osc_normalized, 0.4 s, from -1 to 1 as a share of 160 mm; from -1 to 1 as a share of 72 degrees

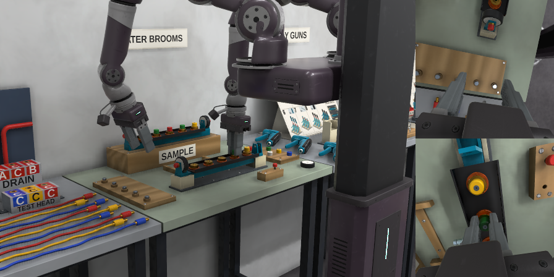R 384 -66 877, 1 0 -100, -100 0 -1, 17. L 385 309 959, -4 -38 -92, -100 -2 5, 60. Base. Camera -739 1107 1298, 71 -66 -23, -68 -73 0

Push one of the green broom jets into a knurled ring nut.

[0.001, -0.001, 0.007, -0.001, 0.002, 0.000, 0.37, 0.000, 0.000, 0.000, 0.000, 0.000, 0.000, -0.27, 0.000, 0.000, 0.000]
